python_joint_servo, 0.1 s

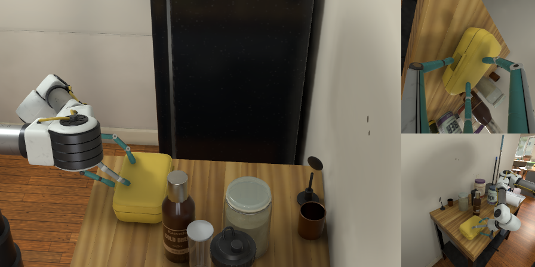R joints 99 13 -108 133 -133 99 -56, 431 9 71, 71 -2 -71, 71 -1 71, 82, tips 0 -47 199, 41 23 199, -41 24 199. Torso joints 418. Base. Camera 728 -1244 1288, -5 76 -64, 100 7 0
arm.servo_j([1.721, 0.228, -1.877, 2.326, -2.321, 1.721, -0.980])
arm.gripper.move(0.082)
arm.move_thumb(0.000, -0.047, 0.199)
arm.move_index(0.041, 0.023, 0.199)
arm.move_middle(-0.041, 0.024, 0.199)
torso.move(0.418)
base.move(0.000, 0.000, 0.000)

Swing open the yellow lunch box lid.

arm.servo_j([1.744, 0.253, -1.864, 2.315, -2.304, 1.692, -1.013])
arm.move_index(0.041, 0.024, 0.199)
arm.move_middle(-0.041, 0.023, 0.199)
